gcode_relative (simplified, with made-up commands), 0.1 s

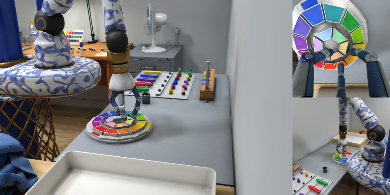R 407 -145 844, 9 -3 -100, 94 -33 9, 44, tips 0 -30 146, 26 16 147, -26 15 147. Base. Camera 717 -1038 1253, -24 91 -35, 97 25 -1

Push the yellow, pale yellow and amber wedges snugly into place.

G91 G1 X-8.2 Y0.6 Z-0.6 A-0.6 B-1.3 C0.0 S44.0
